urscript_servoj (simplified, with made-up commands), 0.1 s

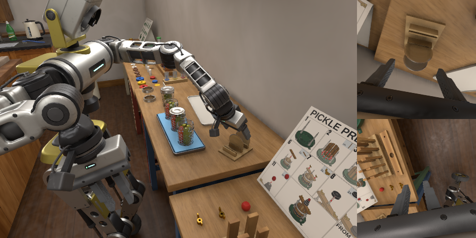R joints 102 104 -84 128 -88 90 95, 316 -421 1062, 29 0 -96, -91 -31 -28, 28. L joints 92 -9 -109 51 -109 86 -70, 586 11 953, 39 41 -83, -72 69 0, 85. Torso joints 436. Base. Camera 478 -705 1413, -12 86 -50, 99 12 -3
right: servoj([1.7857, 1.8237, -1.4700, 2.2271, -1.5412, 1.5779, 1.6569])
right: rq_move(191)
left: servoj([1.5978, -0.1655, -1.9083, 0.8867, -1.9096, 1.5059, -1.2278])
left: rq_move(57)
set_torso([0.436])
set_base([0.000, 0.000, 0.0000])

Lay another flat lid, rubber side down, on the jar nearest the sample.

left: servoj([1.5856, -0.1665, -1.9112, 0.8773, -1.9116, 1.4956, -1.2301])
set_base([0.000, 0.000, 0.0002])
